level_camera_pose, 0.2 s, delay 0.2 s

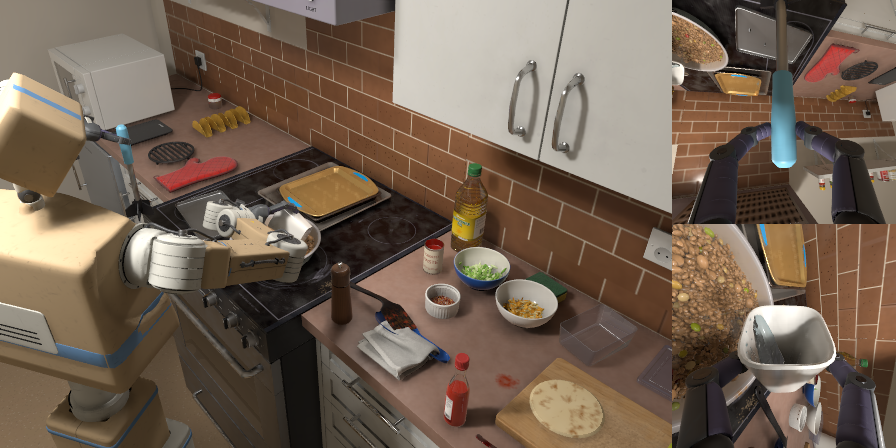R -160 895 1348, 67 47 57, 50 -86 13, 62, tips 0 -39 146, 0 40 146. L -599 666 1431, 48 57 67, -81 0 59, 22, tips 0 19 145, 0 -19 146. Base. Camera 1946, -2 56 83, 100 3 0
R460724587567547557550414513062t500500500i500500500 L350667608548557567419500559022t500500500i500500500 B500500500

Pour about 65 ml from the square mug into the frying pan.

R461724586554554564570429501048t500536488i500450480 L350666608548557567419500559007t500471485i500544472
